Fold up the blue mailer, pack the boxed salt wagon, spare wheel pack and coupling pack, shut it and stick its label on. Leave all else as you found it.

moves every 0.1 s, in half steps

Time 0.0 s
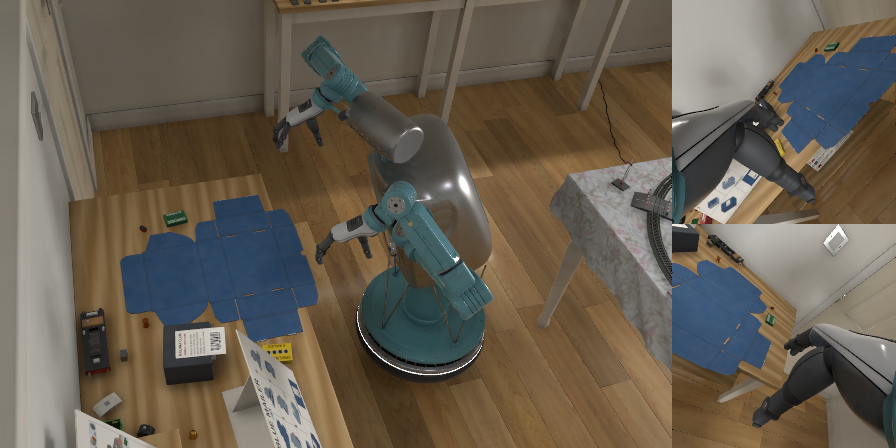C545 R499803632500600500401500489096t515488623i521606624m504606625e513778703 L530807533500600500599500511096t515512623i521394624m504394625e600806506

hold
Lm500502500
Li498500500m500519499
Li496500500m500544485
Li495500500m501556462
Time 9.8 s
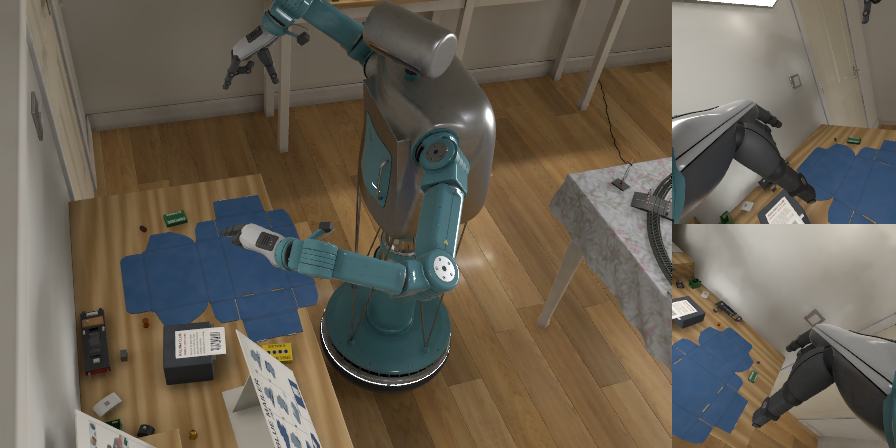C545 R470733600500600500404500472072t515488623i516605624m506544574e491715674 L476773507471582550589542481072t515512623i516395624m506456574e569776493

L440644622477552486500e405528538
L460640620472554487500e412522542
L475624615471554489500e416514544
L485608605471552492500e421506544
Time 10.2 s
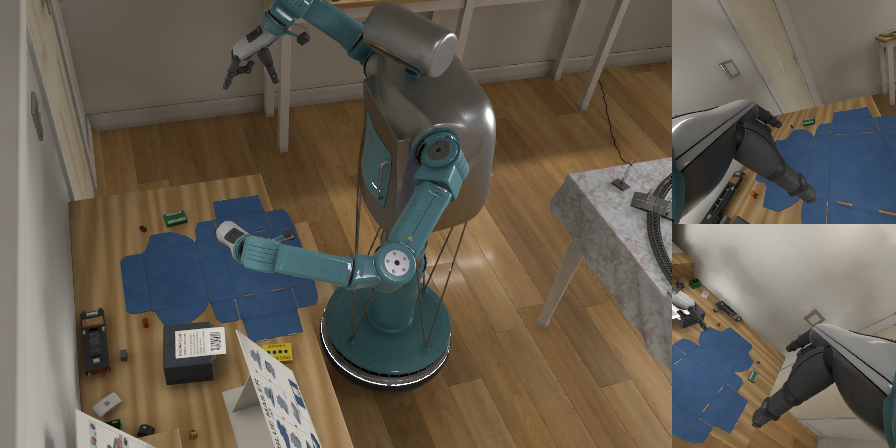C545 R470733600500600500404500472072t515488623i516605624m506544574e491715674 L464806536500593538574525437072t515512623i516395624m506456574e550781502

L493592593473550494500e433502545
L500576578475546496500e441498542
L505562563478540496500e450496540
L506550548480534496500e459496535
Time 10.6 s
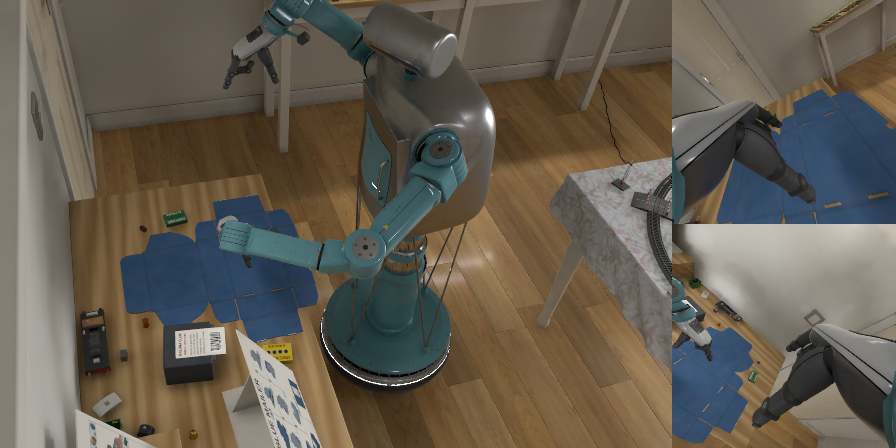C545 R470733600500600500404500472072t515488623i516605624m506544574e491715674 L464824552514598517548509413072t515512623i516395624m506456574e537781512

L505538536485528498500e467494530
L504528526489522499500e476496522
L502514514492514500500
L501508507
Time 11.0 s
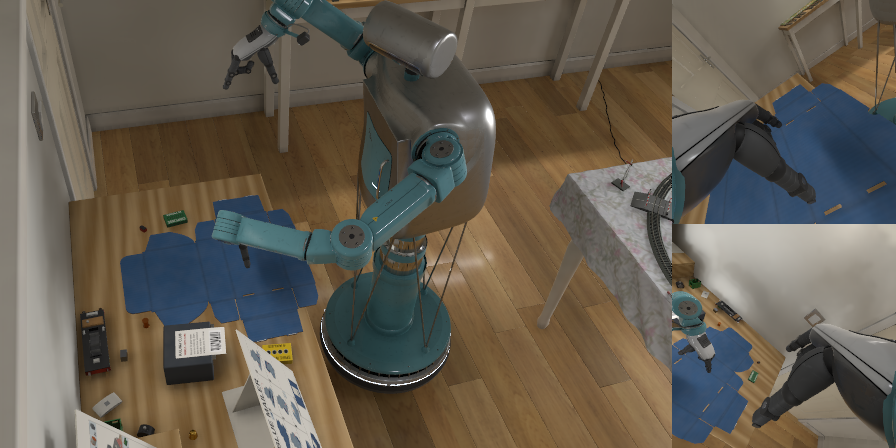C545 R470733600500600500404500472072t515488623i516605624m506544574e491715674 L465830557516598506533500406072t515512623i516395624m506456574e531780517

hold
hold
hold
hold
R504502496497500497500
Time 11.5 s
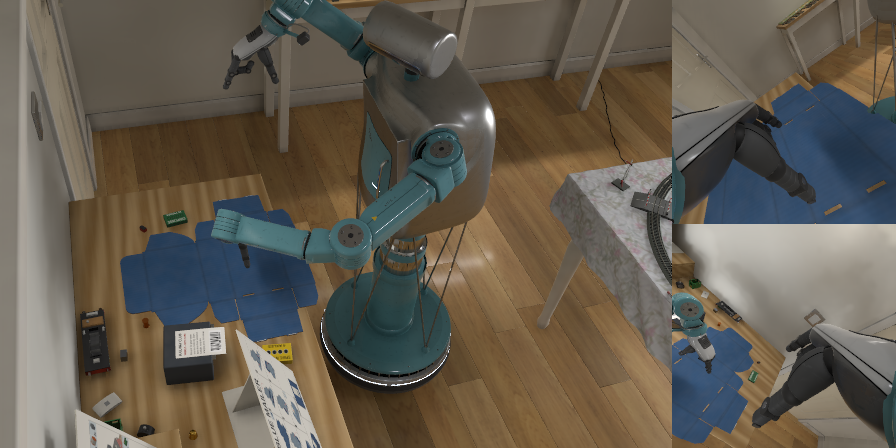C545 R470733600500600500404500472072t515488623i516605624m506544574e491715674 L465831558517598505532499405072t515512623i516395624m506456574e531780517

R512504486492500491500
R524504476485500487500e500500500
R534506469478502479500e501498501
R546504461474502472500e501498501
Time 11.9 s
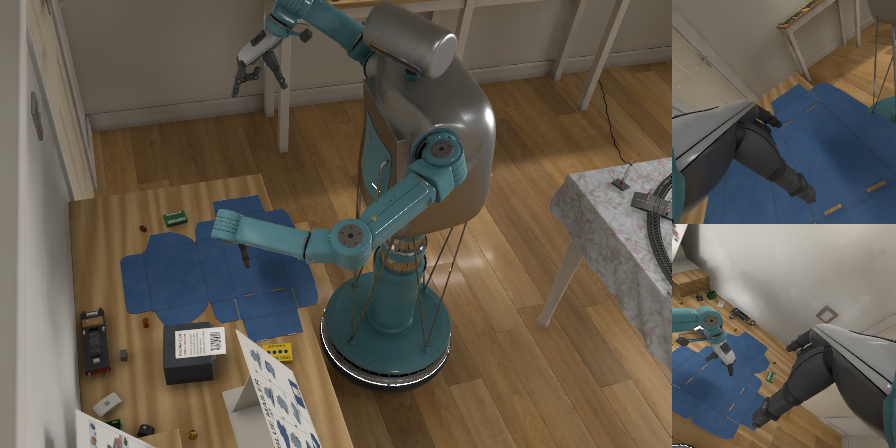C545 R476734594513598487404509472072t515488623i516605624m506544574e491715674 L466831558517598505532499405072t515512623i516395624m506456574e531780517

R556500455471504462500e499502499
R568494449465506453500e497502497
R578486446463508444500e497504500
R588474445462512434500e497504500
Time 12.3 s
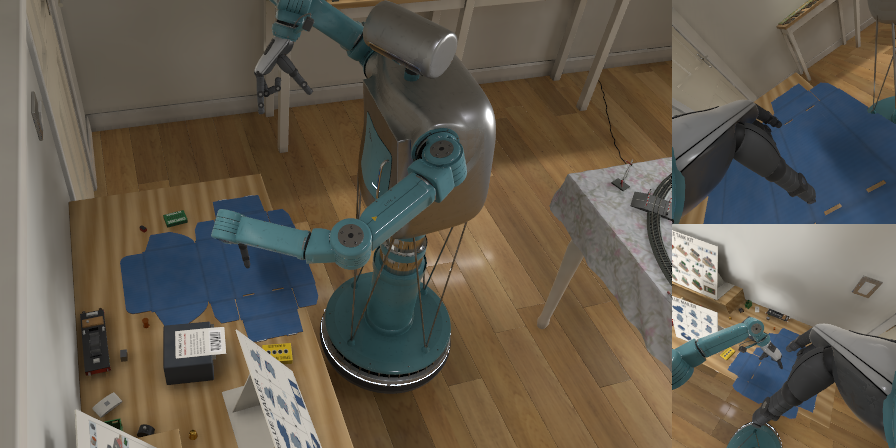C545 R490732583540585466409531471072t515488623i516605624m506544574e490715673 L465831558517598505532499405072t515512623i516395624m506456574e531780517

R595460447464516425500e497504500
R599444451467520413500e497504500
R596428456471522402500e497504500
R587412462477524391500e496508501
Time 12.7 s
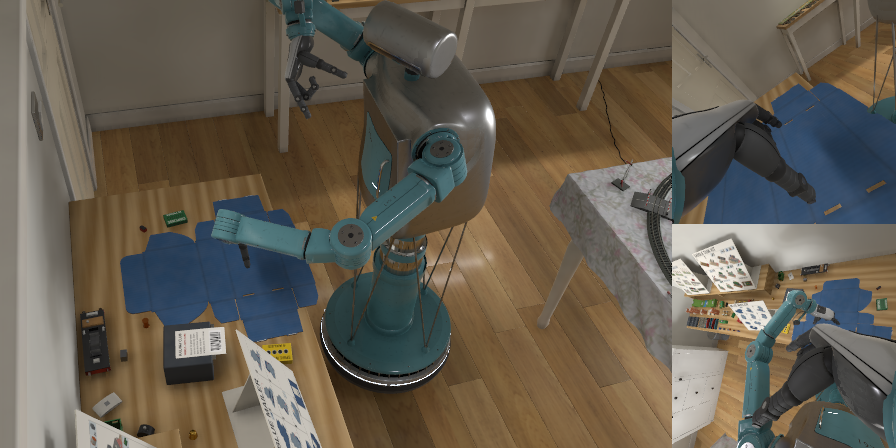C545 R515716570574529439445578470072t515488623i516605624m506544574e490716673 L466831558517598505532499405072t515512623i516395624m506456574e531780517

R575398470485524382500e496506498
R558386477493524374500e496506498
R538382482502522368500e496506498
R515384487511518363500e494508497
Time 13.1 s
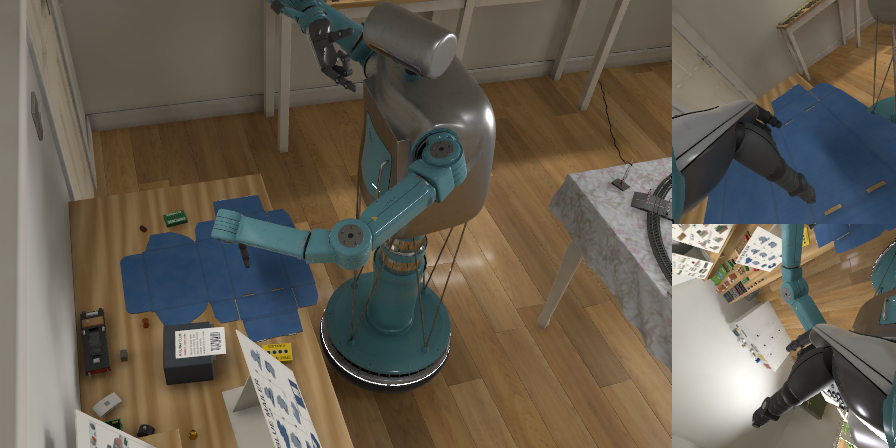C545 R525693565561468427514594470072t515488623i516605624m506544574e490716673 L466831558517598505532499405072t515512623i516395624m506456574e531780517

R493390490520512358500e494508497
R474400492525506355500e496508498
R457418491530502354500e496506498
R447436489534498356500
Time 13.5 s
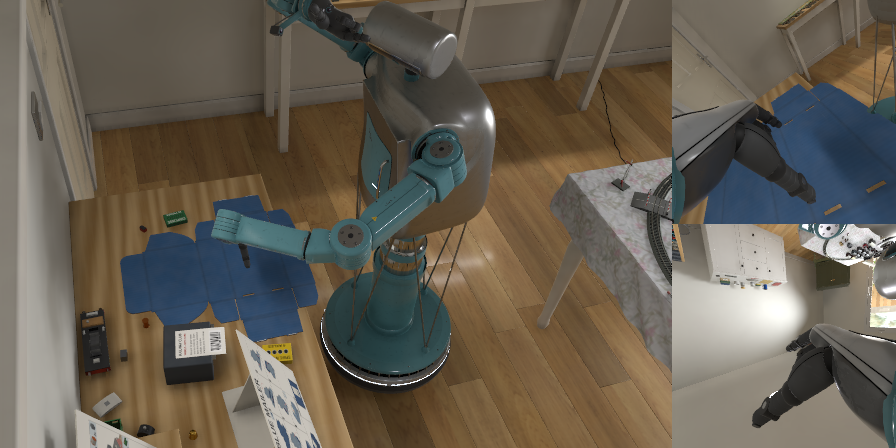C545 R516669562497449414594527481072t515488623i516605624m506544574e489717672 L465830558517598505532499405072t515512623i516395624m506456574e531780517

R441456489534492359500
R440476487534488361500
R441494486535486366500
R447508486535484371500
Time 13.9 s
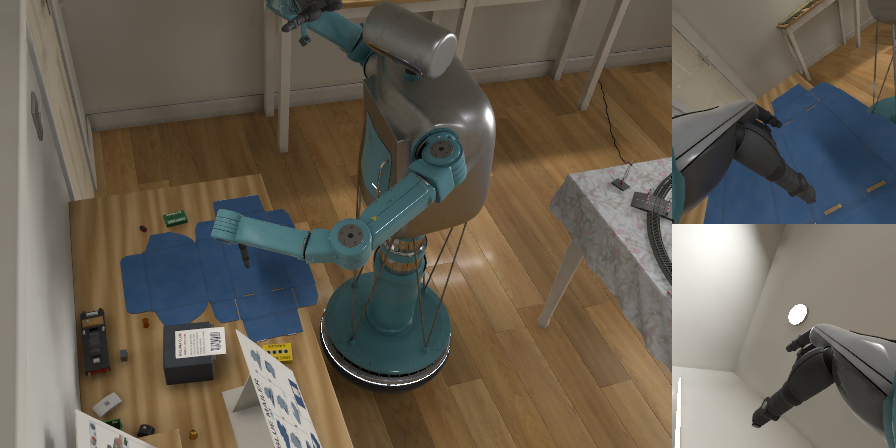C545 R503667559473492404576437484072t515488623i516605624m506544574e488718672 L465831558517598505532499405072t515512623i516395624m506456574e531780517

R455518487531484380500
R464528487530486387500
R472534487529488395500
R481536491527488405500
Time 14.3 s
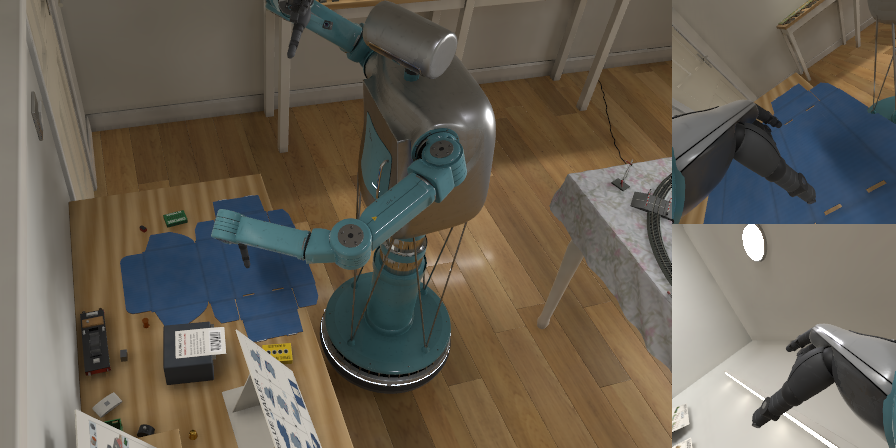C545 R496673556490526404516405472072t515488623i516605624m506544574e488719671 L465831558517598505532499405072t515512623i516395624m506456574e531780517

R489534494524490416500
R493534495522492426500
R497530497520494436500e499502499
R500526497518496448500e501498501
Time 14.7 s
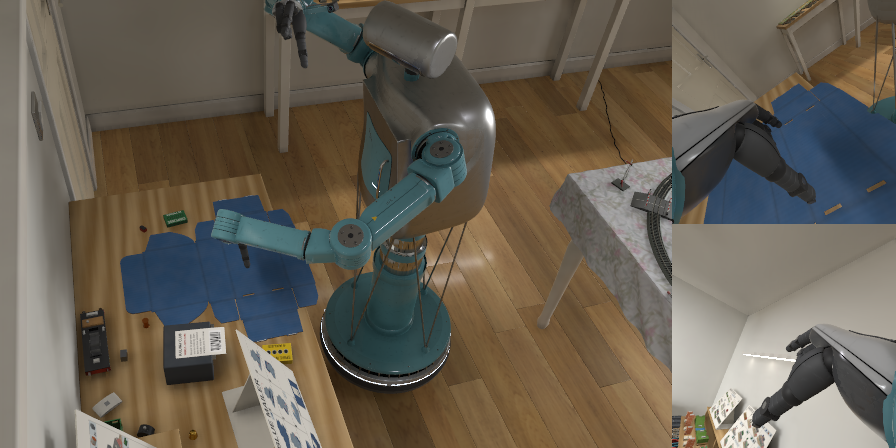C545 R496682555518541411462419455072t515488623i516605624m506544574e487720671 L465831558517598505532499405072t515512623i516395624m506456574e531780517

R503520500513496461500e501498501
R503514500510498472500
R500508500506500483500
hold
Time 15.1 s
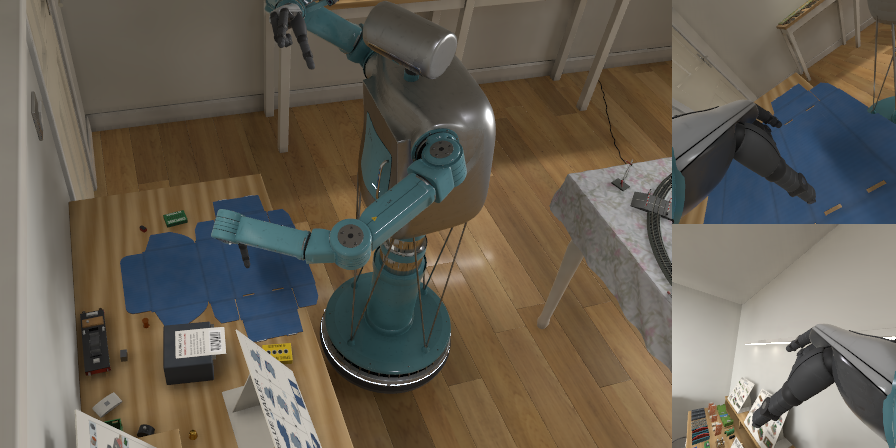C545 R497685556527543414449430450072t515488623i516605624m506544574e488720671 L465831558517598505532499405072t515512623i516395624m506456574e531780517

hold
hold
hold
R501502499e491518487
Re482542471
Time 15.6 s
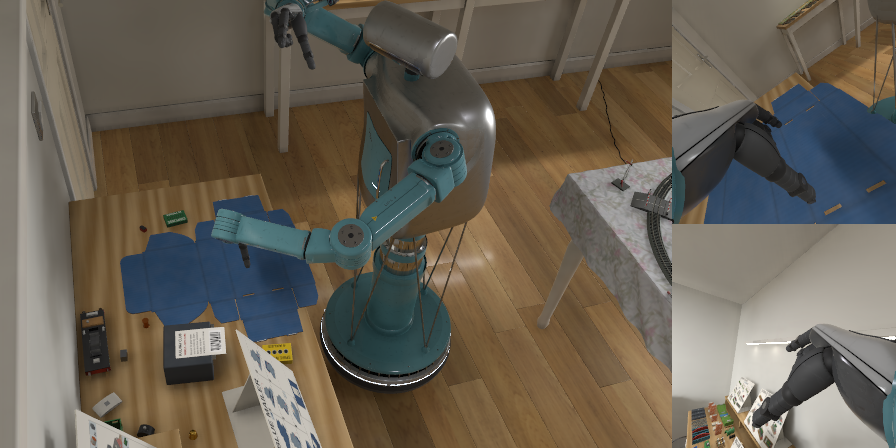C545 R497685556527543414449430450072t515488623i516605624m506544574e487721670 L465830558517598505532499405072t515512623i516395624m506456574e531780517

Re479556457
Re484558452
Re491552451
Re497552446
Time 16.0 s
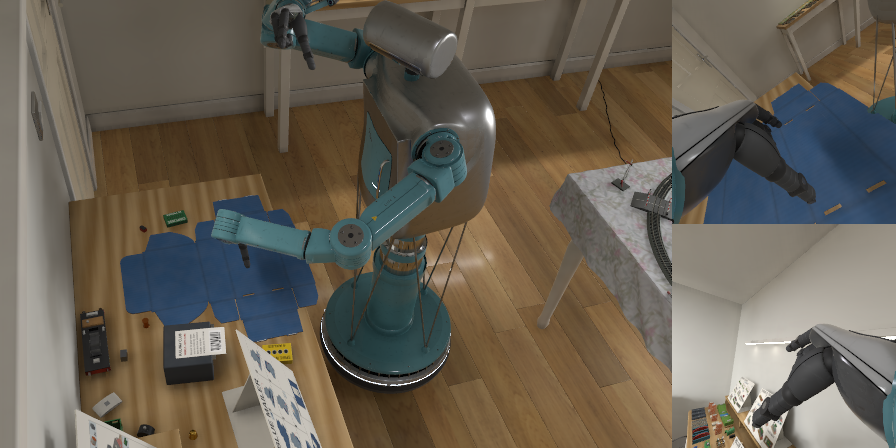C545 R497685556527543414449430450072t515488623i516605624m506544574e484733660 L466831558517598505532499405072t515512623i516395624m506456574e531780517

Re503552443 Le500502500
Re510546440
Re516546440
Re521542440
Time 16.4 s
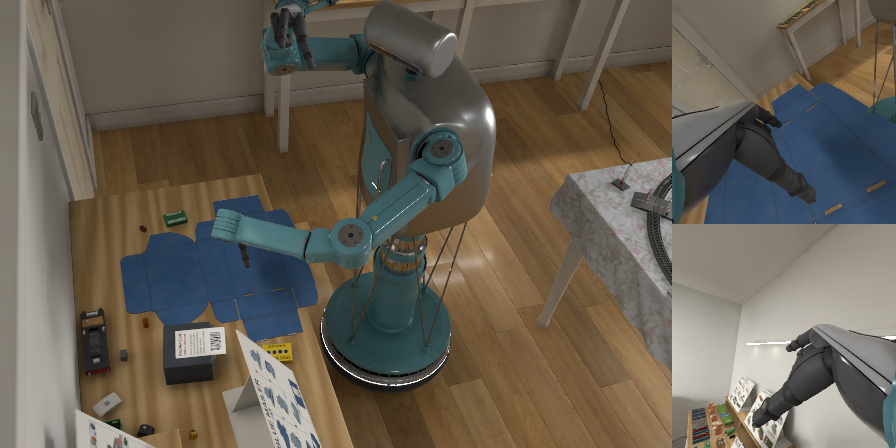C545 R497685556527543414449430450072t515488623i516605624m506544574e485743648 L465830558517598505532499405072t515512623i516395624m506456574e531780517

R499500499
hold
hold
R501500501
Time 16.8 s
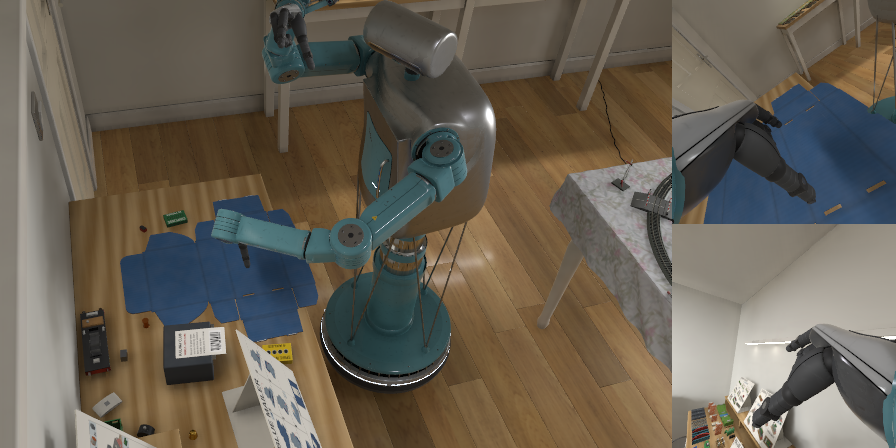C545 R497685555527543414449430450072t515488623i516605624m506544574e487746643 L465831558517598505532499405072t515512623i516395624m506456574e531780517

hold
R501514501t500504501i500491502 L501508499
R504552504506502503500t500509501i500486501e480524526 L503528500
R505588506510506505500t500511501i500484498e466528558 L500548500500502500500
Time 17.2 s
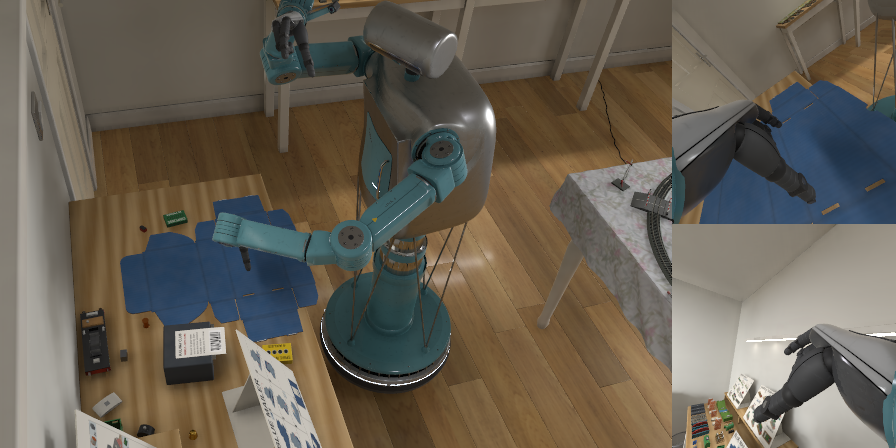C545 R497690556526544414449431449064t515492624i516597626m506544574e485749646 L466833558517598505532499405072t515512623i516395624m506456574e531782517

R505606506513508505500t500512500i500488493e464524573 L499558501
R510608508514508506500t500511496i500492490e470518574 L500554500
R508608506514506506500t500512489e479512560 L501532499
R507606505515506505500t500509488i500496492e485526543 L500510500
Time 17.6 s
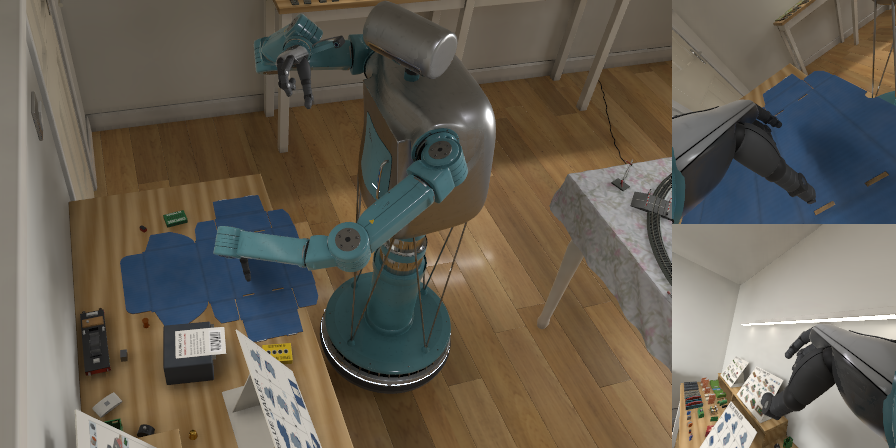C545 R498716557518554418449433446039t516509618i516583615m506544574e479753660 L466843558517598505531499405072t515512623i516395624m506456574e531786520

R508606506514506504500t500502495i500497494e490544528
R510608508513508505500t500503494i500498497
R508606506514508506500t500504498i500497499m500500499
R508606506514506506500t500503495i500500499m500499500
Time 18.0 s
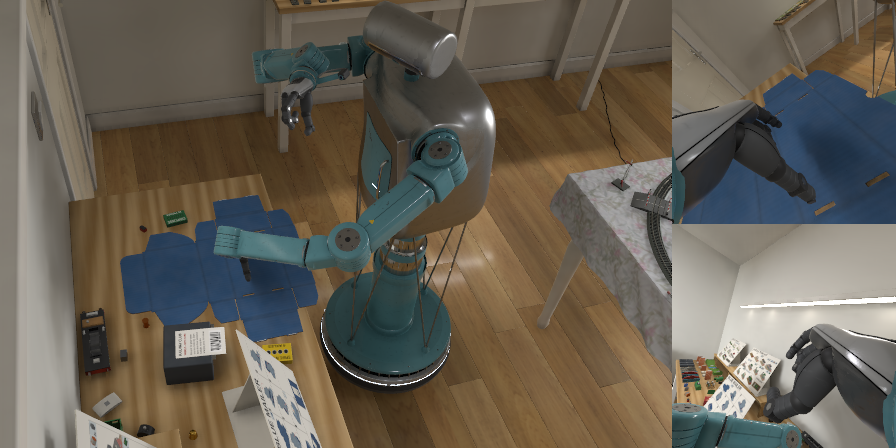C545 R500736559512561422448436443034t516513612i516580611m506544574e478764665 L466844558517598505531499405072t515512623i516395624m506456574e531786520

R508606506514506506500t499499500i499501500
R508606506514508506500t500499498i500501499e505548512
R507606505514508506500e507546510
R507606505513508505500e509550510
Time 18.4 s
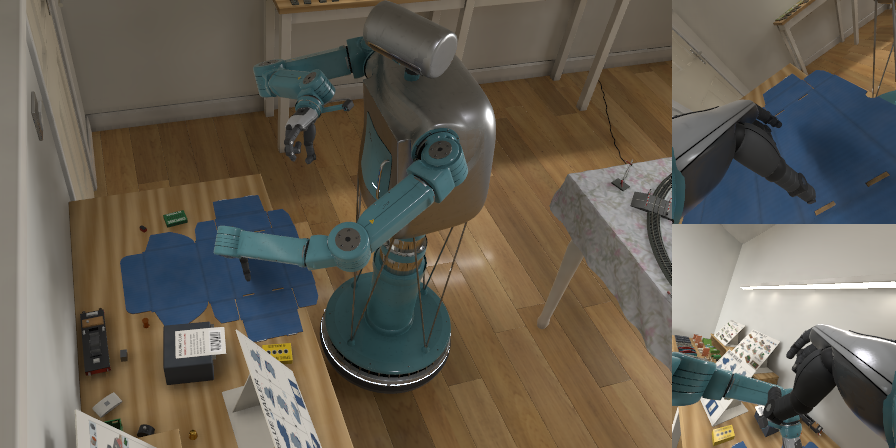C545 R501763560504569428448440439033t515513610i516580610m506543574e479775667 L466843558517598505531499405072t515512623i516395624m506456574e531786520

R508608506513508505500 L500500500
R508606506514508506500
R508608506514508506500
R508608506514506506500e518550508
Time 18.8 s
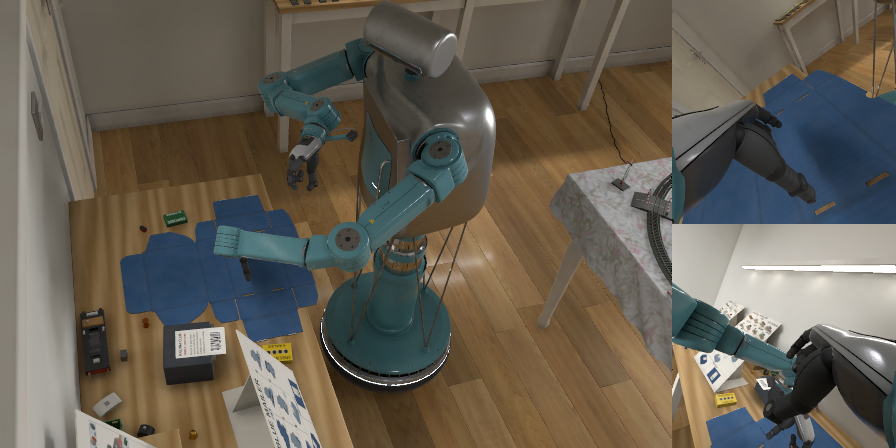C545 R503786562496576435446444437033t516513609i516580610m506543574e482788669 L466843558517598505531499405072t515512623i516395624m506456574e531786520

R508606506513506505500e519546509
R507606505513508505500e522546507
R508608506513508505500e527548506
R508608506514508506500e536560507
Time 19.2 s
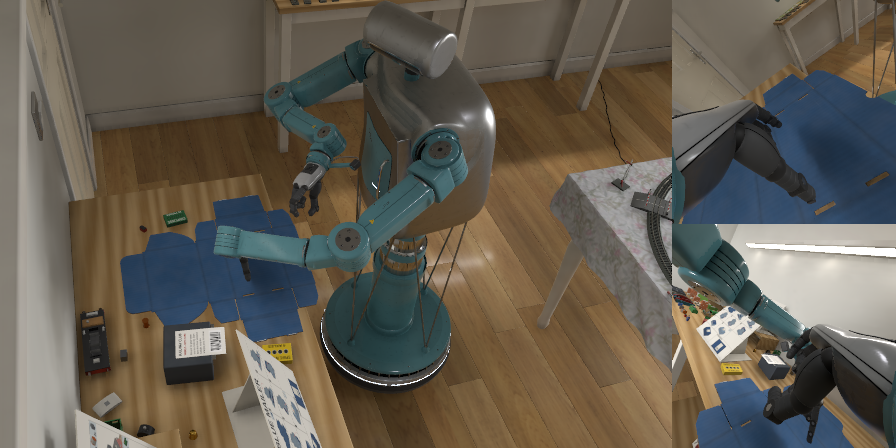C545 R504810564490581443445447435033t516513609i516580610m506543574e487798671 L466843558517598505531499405072t515512623i516395624m506456574e531786520

R508608506514508506500e539560508
R510608508514508506500e537548505
R512604508518510508500e533538492
R514598509522514510500e535534479
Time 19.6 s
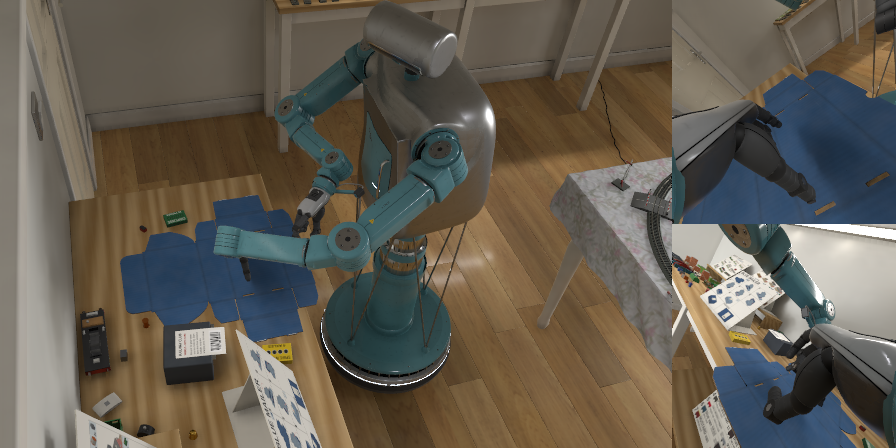C545 R506830565483586452444452433033t516513609i516580610m506543574e495809671 L466843558517598505531499405072t515512623i516395624m506456574e531786520

R514598509525518513500e538534471
R514588509525516513500e537528469
R511552506515508508500
hold
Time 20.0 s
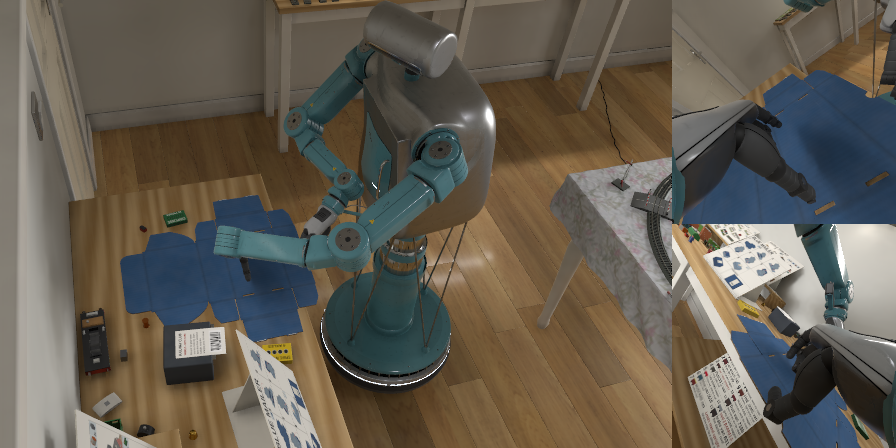C545 R508847568472590468441457432033t516513609i516580610m506543574e502815666 L466843558517598505531499405072t515512623i516395624m506456574e531786520

hold
hold
R496508498501502499500 L500518500
R494518500 L500534500
